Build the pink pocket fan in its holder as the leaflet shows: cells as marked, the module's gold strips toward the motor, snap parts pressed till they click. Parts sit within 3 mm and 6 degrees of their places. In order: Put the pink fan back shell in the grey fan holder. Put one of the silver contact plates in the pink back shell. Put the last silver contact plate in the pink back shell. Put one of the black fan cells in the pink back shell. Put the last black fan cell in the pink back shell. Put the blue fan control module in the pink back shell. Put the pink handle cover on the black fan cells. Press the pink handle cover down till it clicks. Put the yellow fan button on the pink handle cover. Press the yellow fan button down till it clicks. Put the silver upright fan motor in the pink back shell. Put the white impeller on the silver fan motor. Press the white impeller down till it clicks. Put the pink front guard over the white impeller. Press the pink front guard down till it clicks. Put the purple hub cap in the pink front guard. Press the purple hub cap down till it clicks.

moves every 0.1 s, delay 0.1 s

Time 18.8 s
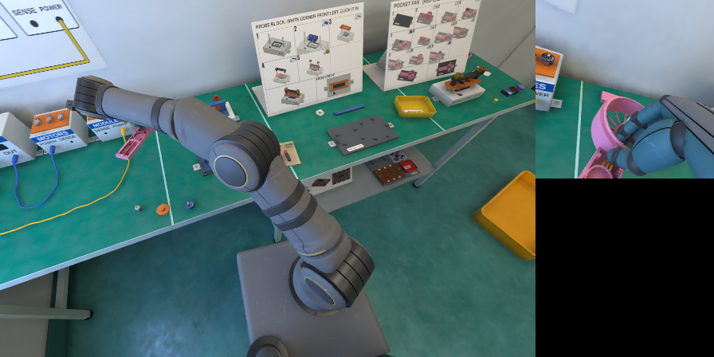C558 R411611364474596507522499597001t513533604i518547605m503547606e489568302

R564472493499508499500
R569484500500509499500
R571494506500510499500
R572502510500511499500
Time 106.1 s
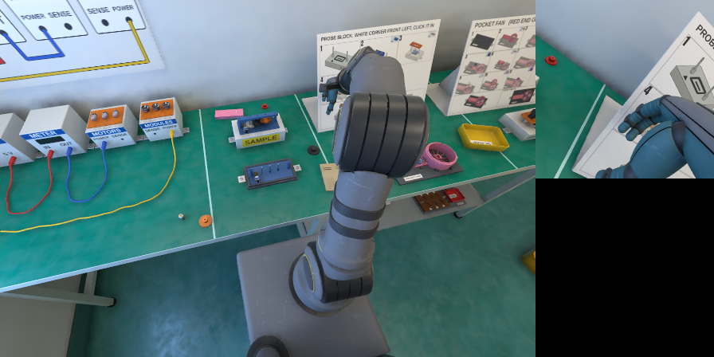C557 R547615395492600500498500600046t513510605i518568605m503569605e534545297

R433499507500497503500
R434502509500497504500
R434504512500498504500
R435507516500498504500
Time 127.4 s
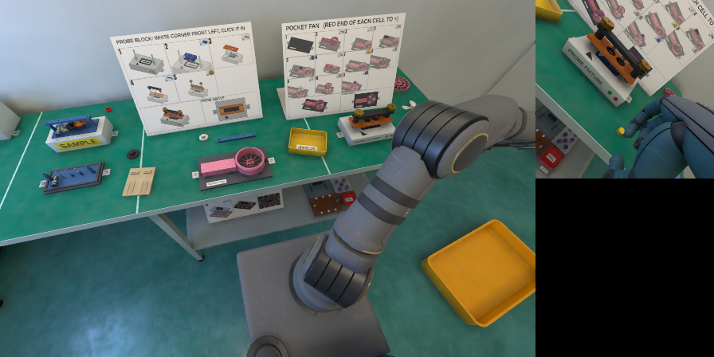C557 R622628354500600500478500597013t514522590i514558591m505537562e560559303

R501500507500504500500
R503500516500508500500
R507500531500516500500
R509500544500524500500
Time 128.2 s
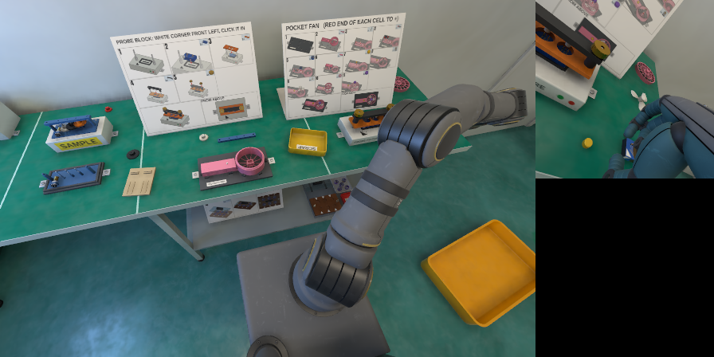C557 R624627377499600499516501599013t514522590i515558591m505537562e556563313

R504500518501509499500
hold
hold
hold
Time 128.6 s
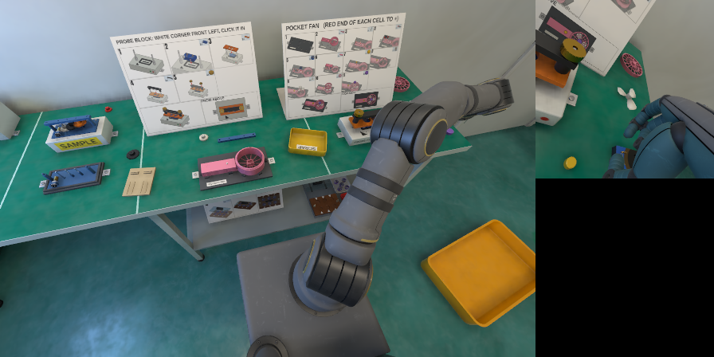C557 R625627383500600500527500596013t514522590i515558591m505537562e555566317

R498507500
R496516499
R493532498
R491544498
R492547498e501509507
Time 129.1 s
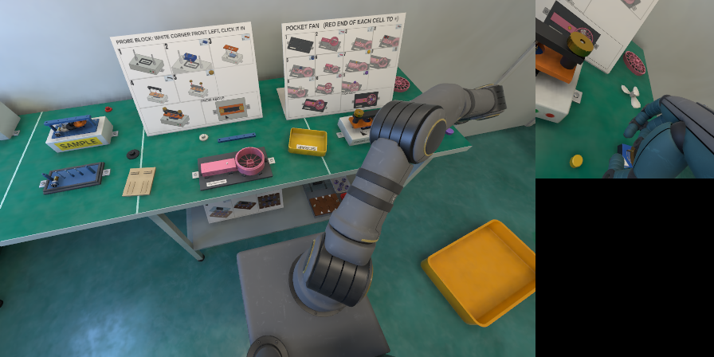C557 R624632383500600500527500596013t514522590i515558591m505537562e555566317

R494542499
R497530500
R499520500
R500510500
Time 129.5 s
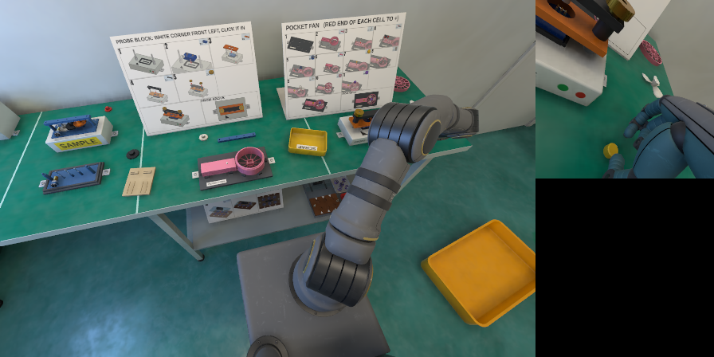C557 R622647382500600500527500596013t514522590i515558591m505537562e556569320

hold
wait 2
Rt500502500i500498500
Rt500505500i500496500
hold
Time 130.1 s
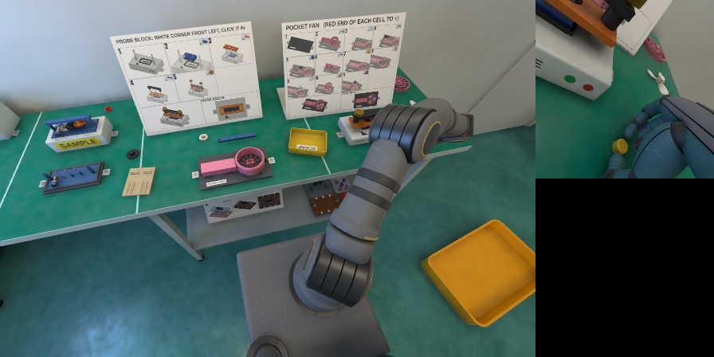C557 R622649382500600500527500596012t514522590i515557591m505537562e556570320

Ri500496500
Ri500496500
Ri500496500
Rt500501500i500495500
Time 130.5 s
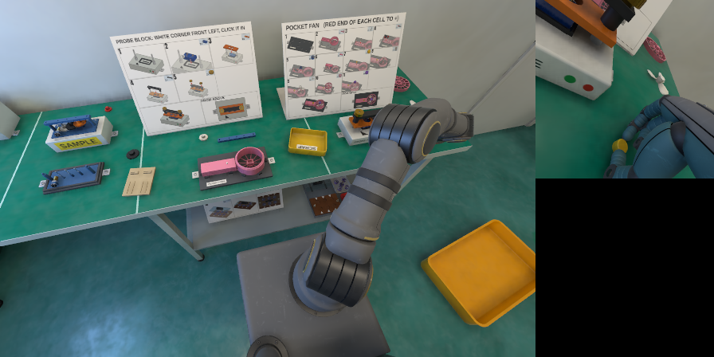C557 R622649382500600500527500596005t514526590i515553591m505537562e556570320

Rt500502500i500495500
Rt500499500i500499500
Rt500500499i500499499m500500499
Rt501502498i501497498m500500497
R500496500
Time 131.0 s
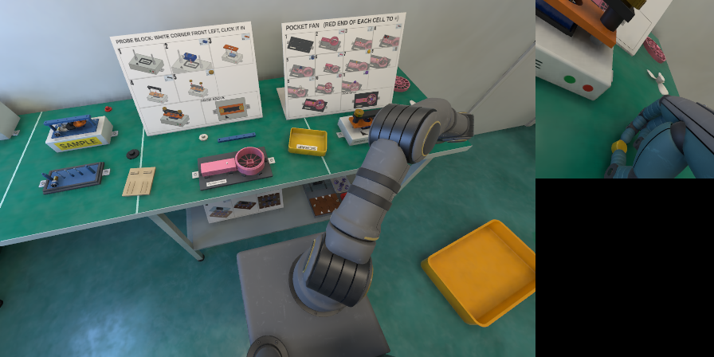C557 R622649382500600500527500596004t514526590i515550592m505537562e556570320

R500490500t501504499i501496499m500500497
R500478500m500500497
R500467500
R500456500t500504499i500496498m500500497
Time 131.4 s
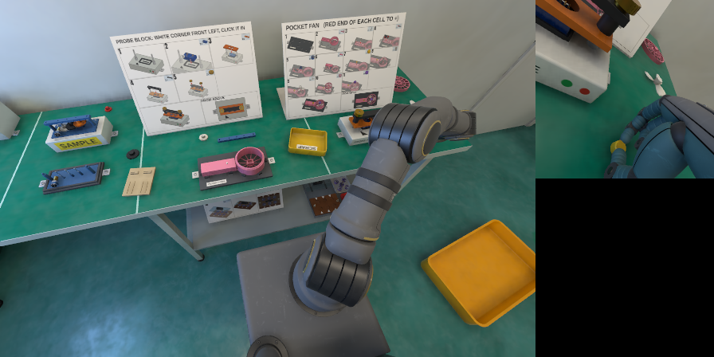C557 R622646382500600500527500596003t515527590i516549592m505537559e556569319

R499452501
R500458500m500500498
R500469500
R500483500
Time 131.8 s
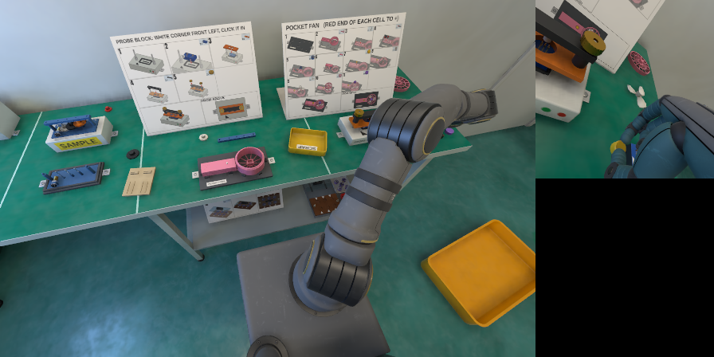C557 R622631382500600500527500596003t515527590i515549592m505537556e553564317

hold
hold
hold
R495497495
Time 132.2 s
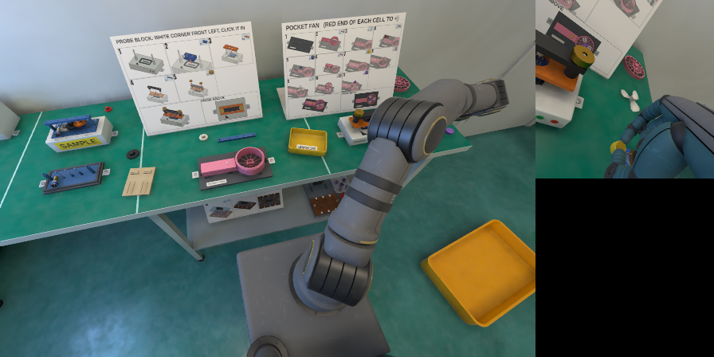C557 R622627382500600500527500596003t514527590i515549592m505537555e553564316

R489493489
R476486479
R465482471
R452481467e464464460
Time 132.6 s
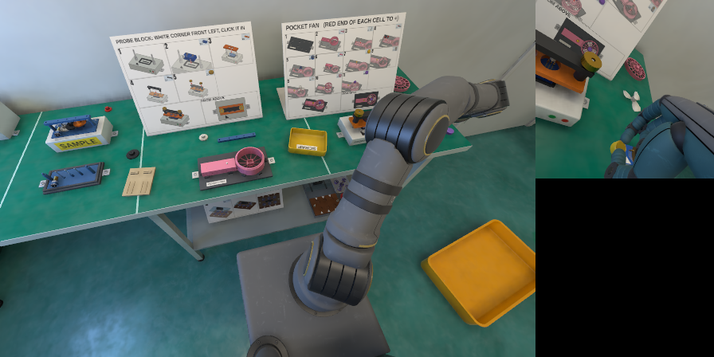C557 R617624378500600500527500596003t514527590i515549592m505537555e549560313

R445482467499500501500
R438487471
R435491476498500502500
R432496482
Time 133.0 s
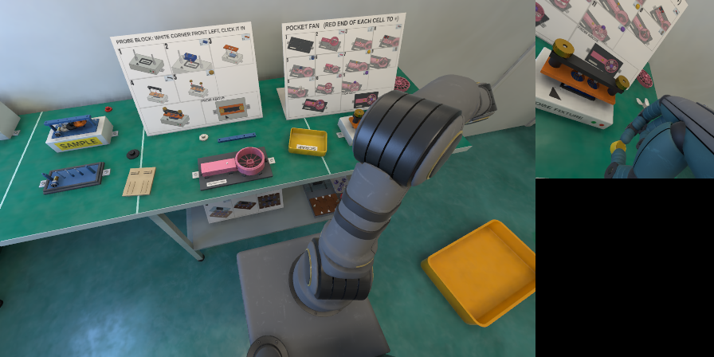C557 R598619366500600500528500596003t514527590i515549592m505537555e538547296

R431499487498500502500
R430502492
R431503496498500501500
R431504498
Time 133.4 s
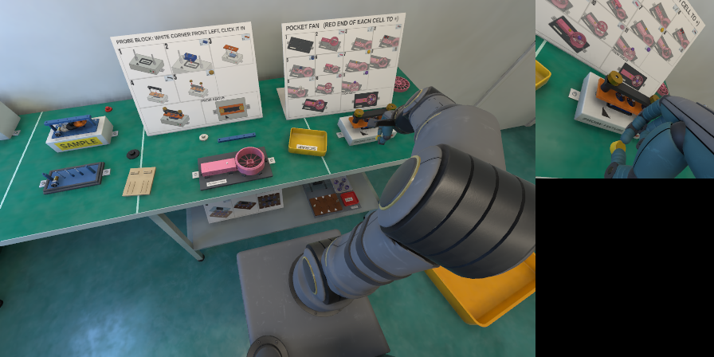C557 R577619359499600499527502596003t514527590i515548591m505537555e540544270

R430505498498500501500
R430505497
R430506497498500502500
R430506498
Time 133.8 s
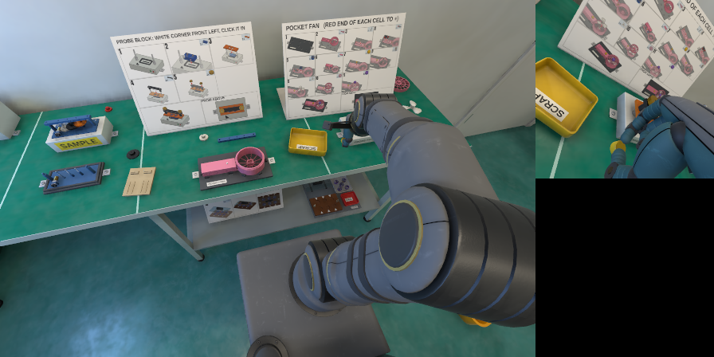C557 R552621358499600497527503596003t514527591i515548591m505537555e538545262

R430506498498500502500
R430506498
R431506497498500502500
R431506497
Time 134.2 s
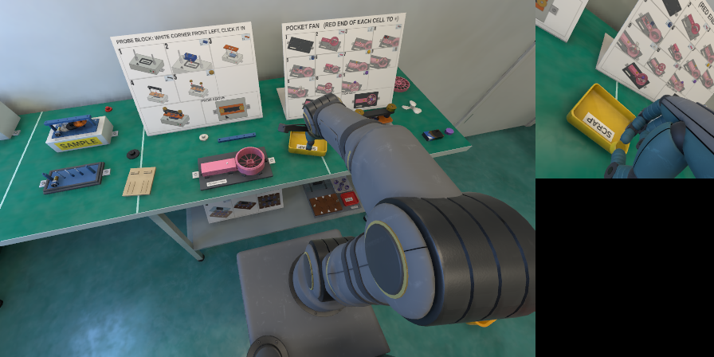C557 R528623356498600495527505596003t514527591i515548591m505537555e535545261

R431506498
R430506498499499502500
R430506498
R431507497498500502500
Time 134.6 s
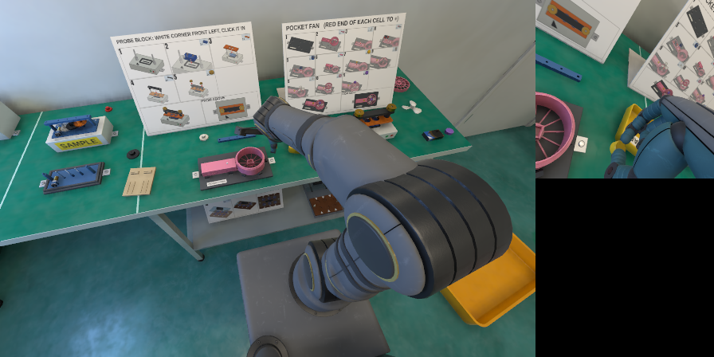C557 R504625355497600494527507596003t514527591i515548591m505537555e532544266

R432509498
R435512498
R440515498499500501500
R457517498
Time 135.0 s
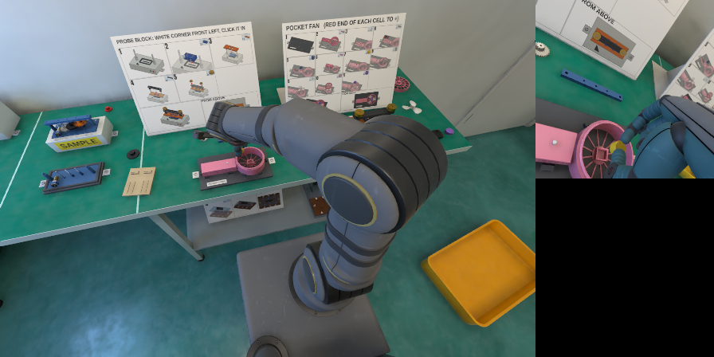C557 R478628357496600492528509596003t514527591i515549592m505537555e525544282

R475517499
R490512500
hold
R500501501500499501500
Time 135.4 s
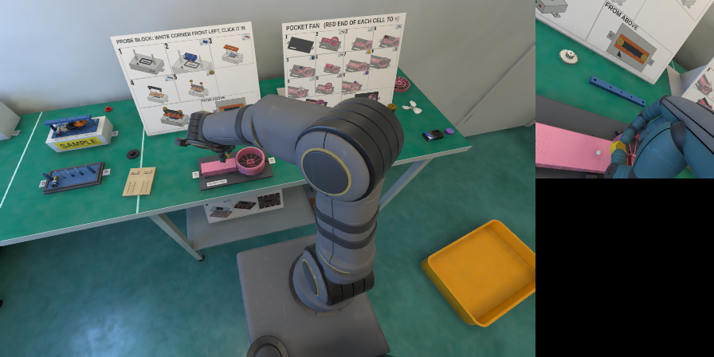C557 R469633356495600491528510596003t514527591i515549592m505537555e521546291

hold
hold
R500505501499500500500
R499511501497500500500
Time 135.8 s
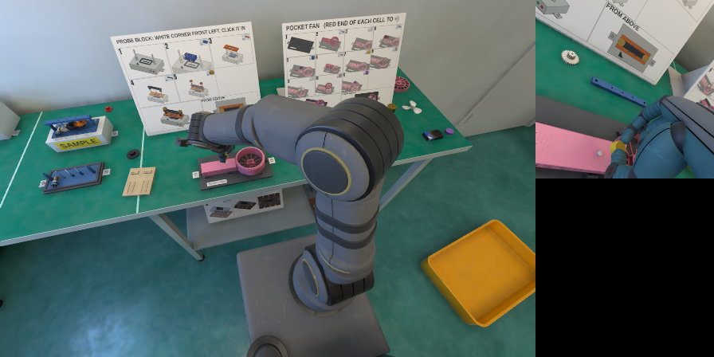C557 R469633356495599491527510596003t514527591i515549592m505537555e521546291

R499515501
R499516501497500500500
R499513501
R500511501
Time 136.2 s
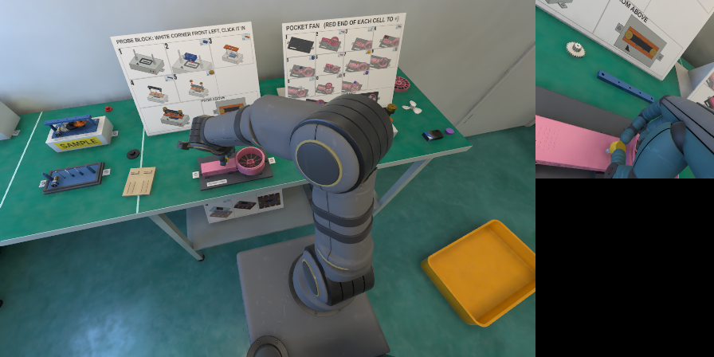C557 R468638356495599488527513595003t514527591i515549592m505537555e520547294

R501508501
R501506501
hold
hold
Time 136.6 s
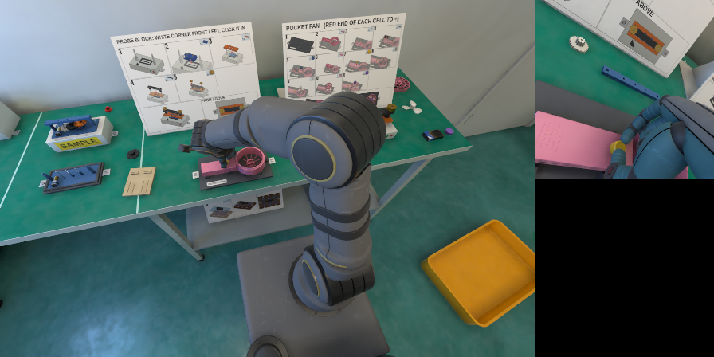C557 R468641357495599487527513595003t514527591i515549592m505537555e519548296

hold
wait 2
R501500500
hold
hold
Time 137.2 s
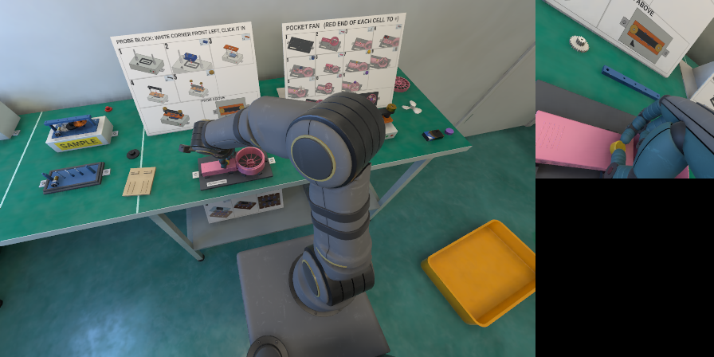C557 R468641357495599488527513595003t514527591i515549592m505537555e518548296

Ri500497499m500500499
Rt500501500i500499500
R501500501t500499500i500501500m500500501
Rt500498500m500500501
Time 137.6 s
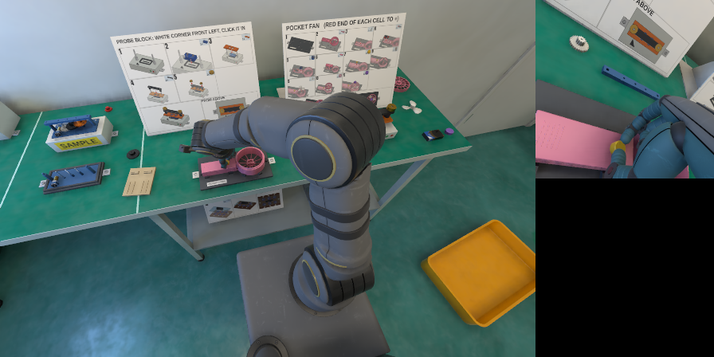C557 R468641357495599488527513595003t514527591i515549592m505537554e519548296

Rt500497500i500503500
Rt500497500i500503500
Rt500494500i499507500m500500501
Rt500497500m500500504
